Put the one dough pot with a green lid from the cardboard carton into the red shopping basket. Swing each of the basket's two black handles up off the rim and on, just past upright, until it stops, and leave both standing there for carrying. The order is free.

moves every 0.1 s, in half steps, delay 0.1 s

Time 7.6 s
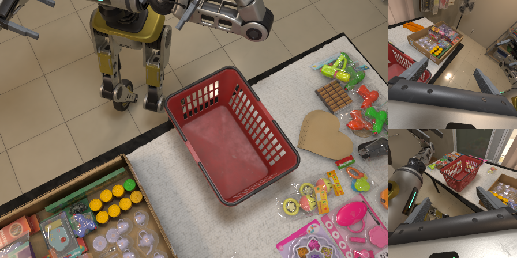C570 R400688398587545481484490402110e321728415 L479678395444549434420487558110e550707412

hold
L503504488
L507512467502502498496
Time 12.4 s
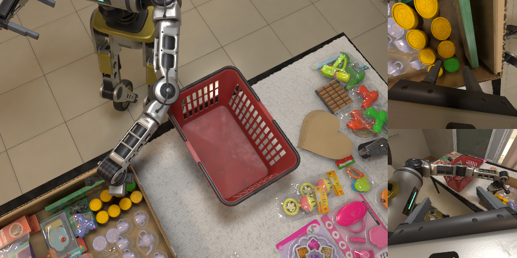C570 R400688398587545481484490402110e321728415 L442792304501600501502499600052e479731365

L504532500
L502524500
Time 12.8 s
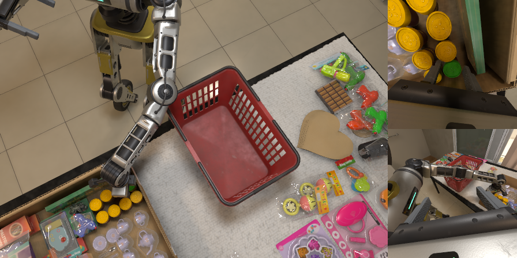C570 R400688398587545481484490402110e321728415 L443799303501600501502499600052e477733366

hold
hold
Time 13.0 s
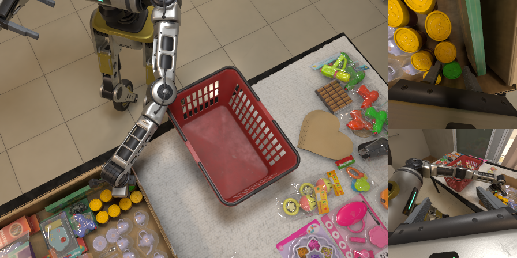C570 R400688398587545481484490402110e321728415 L443799304501600501502499600052e477734366

L500500500500500500493
hold
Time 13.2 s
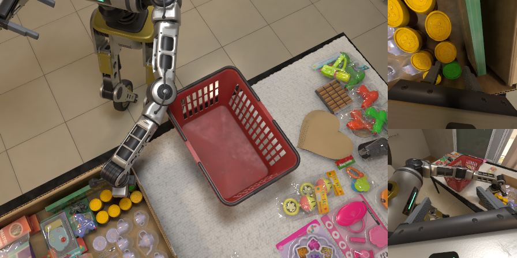C570 R400688398587545481484490402110e321728415 L443799304501600501502499600051e477734366

L500500500500500500493
hold
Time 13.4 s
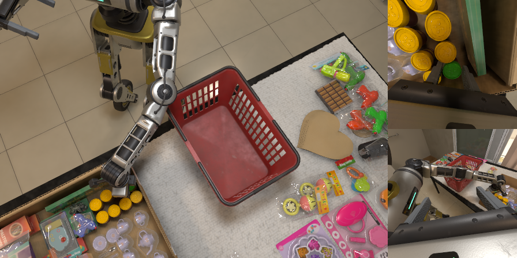C570 R400688398587545481484490402110e321728415 L443799304501600501502499600042e477734366

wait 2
L500492500500500502493
L500478500500500502504
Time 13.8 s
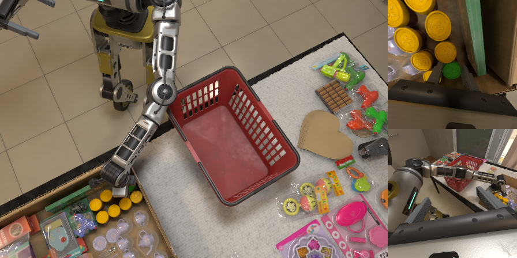C570 R400688398587545481484490402110e321728415 L443799304501600501502499600042e477733366

L500458500
L500440500
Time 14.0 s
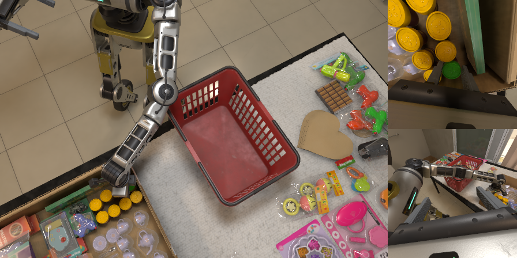C570 R400688398587545481484490402110e321728415 L443797304500600501502499600042e478733366

L502424500
L500412502
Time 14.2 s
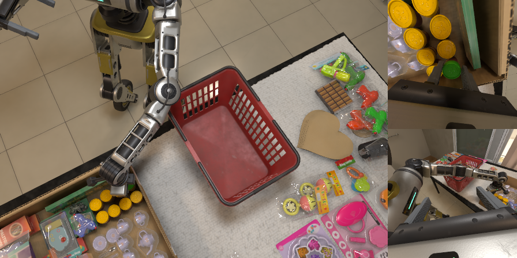C570 R400688398587545481484490402110e321728415 L443789303500600501502499600042e481730364

L503404506
L503406512e515472493
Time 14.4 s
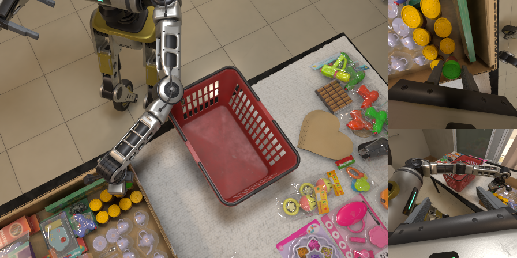C570 R400688398587545481484490402110e321728415 L443779304500600501502499600042e484726363

L503420514
L503440512
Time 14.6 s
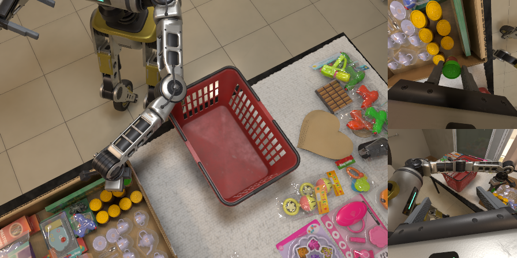C570 R400688398587545481484490402110e321728415 L443772305500600501502499600042e485724363

L503464506
L500484502
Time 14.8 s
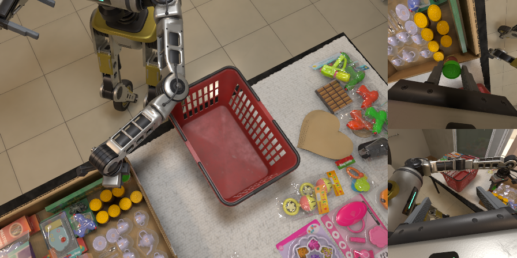C570 R400688398587545481484490402110e321728415 L444764306500600501502499600042e486722363

hold
hold
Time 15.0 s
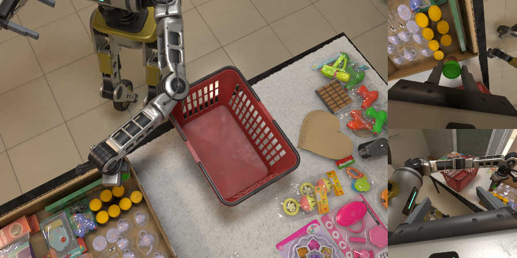C570 R400688398587545481484490402110e321728415 L444763306500600501502499600042e486721363

hold
L502482500494496501500
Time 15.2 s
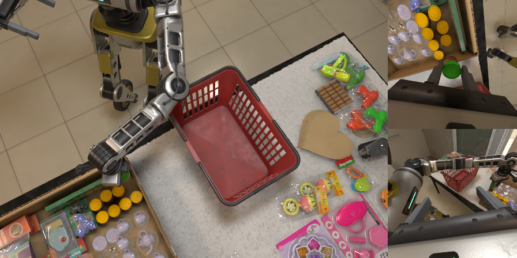C570 R400688398587545481484490402110e321728415 L444763306500600501502499600042e486722363

L506458497488490503500
L510432497481484508500
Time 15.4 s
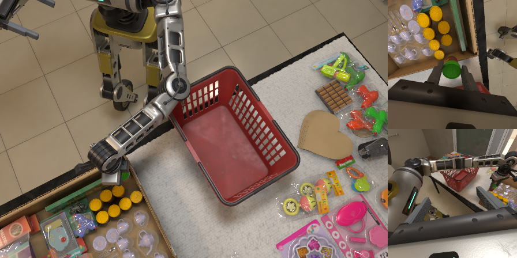C570 R400688398587545481484490402110e321728415 L444759306499600496498504600042e489721363

L514418497475480510500
L522412500475478510500
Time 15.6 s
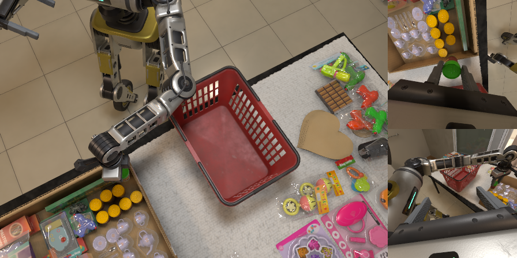C570 R400688398587545481484490402110e321728415 L445752306497599490493510599042e491720363

L532416503475476510500
L547426508479472508500e560480515
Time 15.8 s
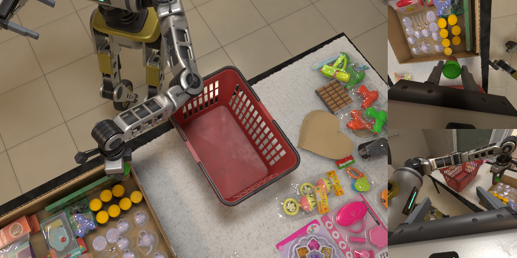C570 R400688398587545481484490402110e321728415 L449741306494597477482521596042e500717364

L563438512481468508500e568478520
L580454519485468507500e579478529
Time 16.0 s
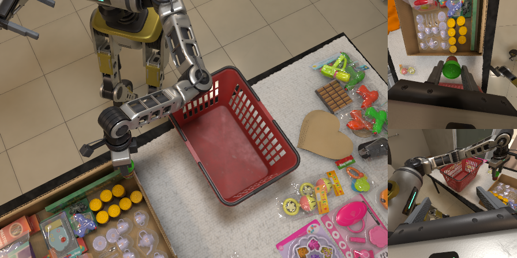C570 R400688398587545481484490402110e321728415 L455734307494595469470528591042e507715367

L593470524490466505500e584480539
L601484527494466503500
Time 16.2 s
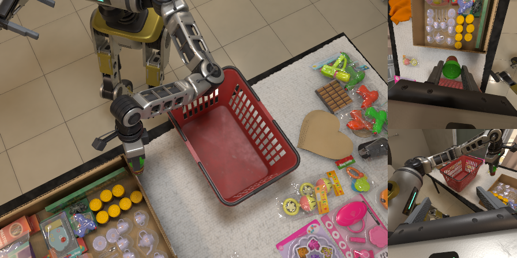C570 R400688398587545481484490402110e321728415 L465730310496593464458531585042e516713371

L605494531498468502500
L607500532498468502500
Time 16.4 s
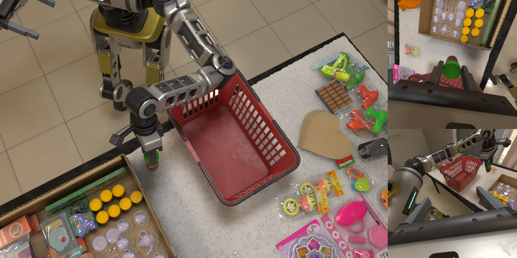C570 R400688398587545481484490402110e321728415 L476730313500593463448532579042e524712376

L607500532498468502500
L607500530498468502500
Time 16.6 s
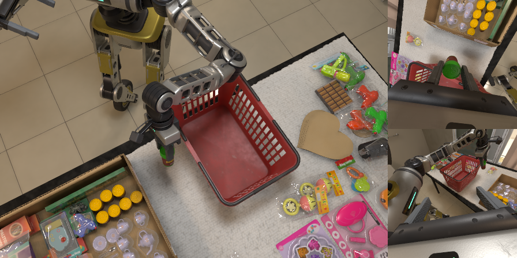C570 R400688398587545481484490402110e321728415 L485730316503592462441532574042e528712379

L607500530500468502500
L607500530500468502500
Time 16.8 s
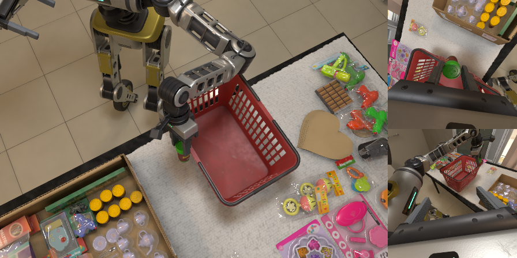C570 R400688398587545481484490402110e321728415 L497730319506592462432532566042e535712386

L607500532498468502500
L605504533498468502500
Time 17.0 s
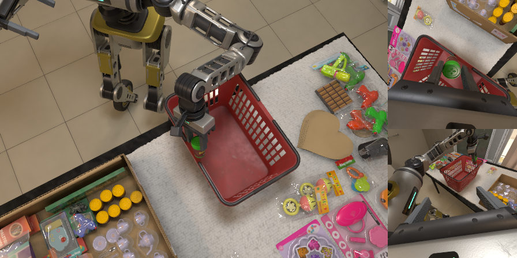C570 R400688398587545481484490402110e321728415 L511730324511592463422531555042e543710397

L603512531500468504500
L597532527507468505500
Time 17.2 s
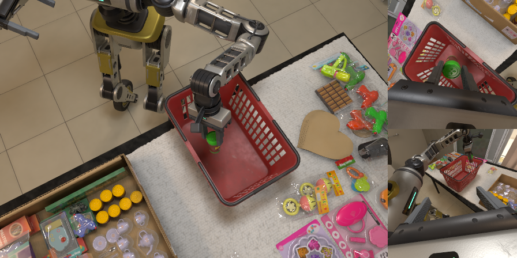C570 R400688398587545481484490402110e321728415 L519730327513592464418531547042e546709401

L589554524513470509500
L566578516519474512500
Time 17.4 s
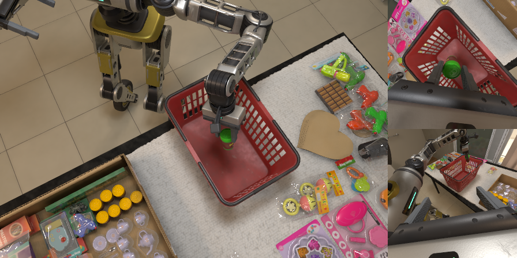C570 R400688398587545481484490402110e321728415 L529735329515594468412527538042e549707408

L545594508523480514500
L524604504525486514500
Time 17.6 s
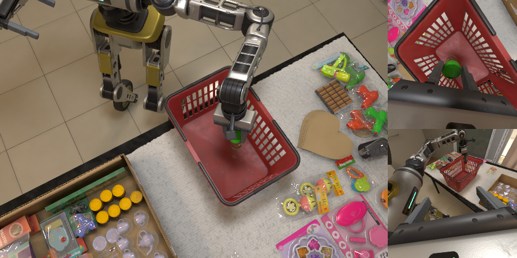C570 R400688398587545481484490402110e321728415 L537746331511597479406517531042e550706411

L514608501526490516500
L510608499525492514500
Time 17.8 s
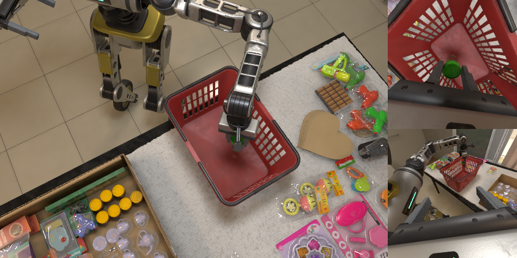C570 R400688398587545481484490402110e321728415 L538758331506599489405509528042e549709408

L508608497521492512500
L504608500515494509500
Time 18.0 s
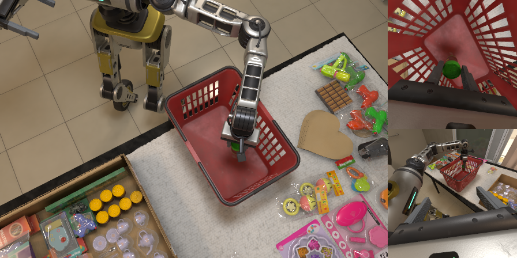C570 R400688398587545481484490402110e321728415 L539767331502600496404503527042e548711406

L502606500
L502598500
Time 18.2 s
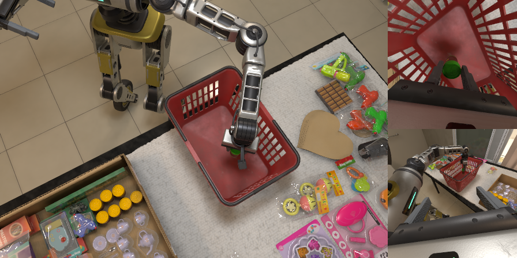C570 R400688398587545481484490402110e321728415 L540782331499600501403499525042e545716402

L500586500500500500500
L500564500
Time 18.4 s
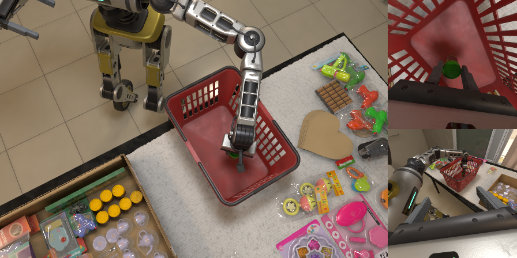C570 R400688398587545481484490402110e321728415 L540789331499600501403499525042e545717401

L500542500
L500526500
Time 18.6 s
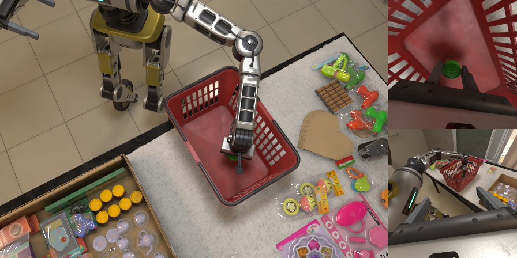C570 R400688398587545481484490402110e321728415 L540795331499600501403499525042e544720400

L500522500
hold
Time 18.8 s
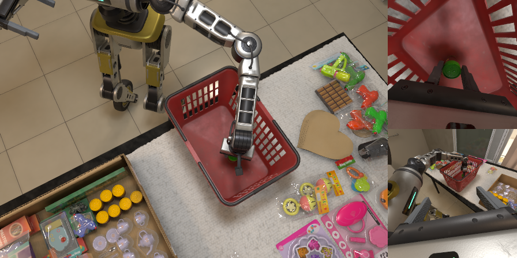C570 R400688398587545481484490402110e321728415 L540798331499600501403499525042e543721399

L500504500
hold
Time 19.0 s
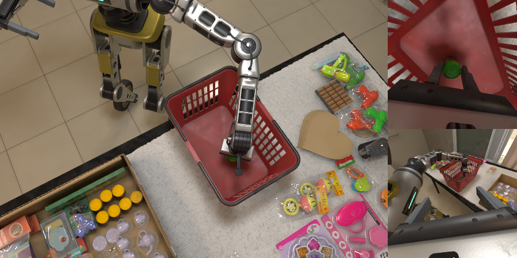C570 R400688398587545481484490402110e321728415 L540799331499600501403499525042e543722399

hold
L500500500500500500518
hold
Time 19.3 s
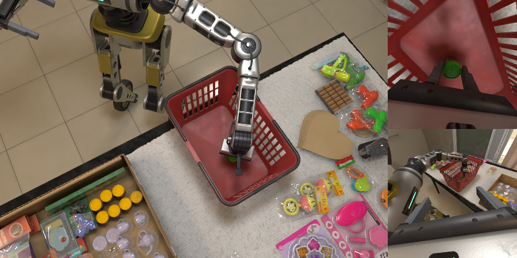C570 R400688398587545481484490402110e321728415 L540799331499600501403499525042e543722399

hold
hold
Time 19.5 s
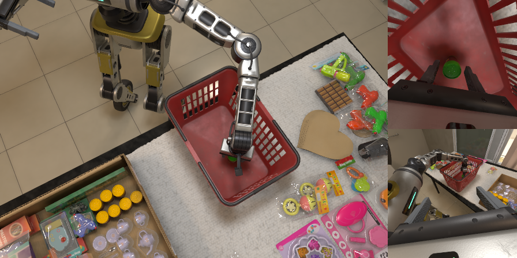C570 R400688398587545481484490402110e321728415 L540799331499600501403499525060e543722399

L500496500
L500478500
L500454500500498500500
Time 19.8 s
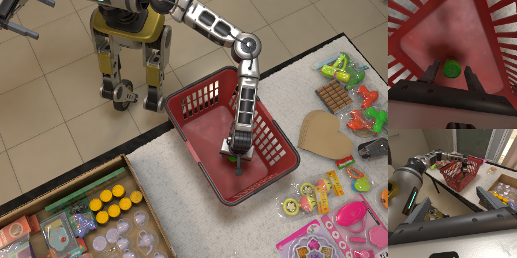C570 R400688398587545481484490402110e321728415 L540797331499600501403499525060e543721399

L502426500498492500497
L506406499496484500500
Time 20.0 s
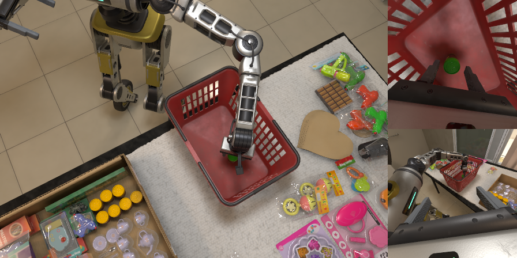C570 R400688398587545481484490402110e321728415 L540790331499600500403499522057e545718401

L510396499494476501500
L512394499494472499494
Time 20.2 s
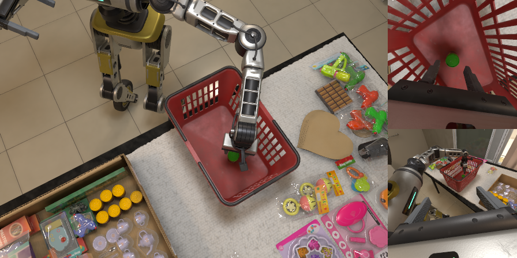C570 R400688398587545481484490402110e321728415 L541779331499600498401500514057e546714404

L512394499494470499500
L512394497494468499497
